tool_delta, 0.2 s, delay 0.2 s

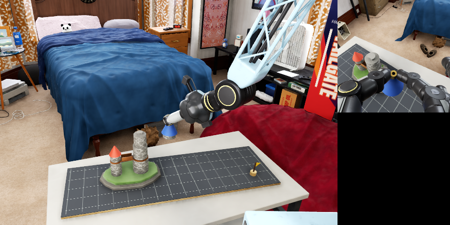R 19 443 835, -58 59 56, 69 0 72, 6, tips 0 -17 176, 30 95 176, 0 13 178, -30 95 177. Camera 706, 1 45 89, 100 -2 0

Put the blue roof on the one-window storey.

R516487504476500516494t500508497m500487494r500500500
